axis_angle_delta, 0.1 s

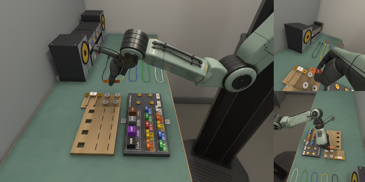R 220 -595 131, 13 -32 -94, -93 -37 0, 6, tips 19 38 149, 21 73 150, 8 54 76, -13 51 68. Base. Camera 692 -286 525, -72 -29 -63, -39 92 2

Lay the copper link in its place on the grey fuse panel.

position: -2.9 4.6 0.0; rotation: 0.43 0.35 -0.83 0.4; gripper: 0.0; thumb: 0.2 1.2 -0.3; index: 0.2 -1.2 -0.4; middle: 0.0 0.0 0.0; ring: 0.0 0.1 0.0
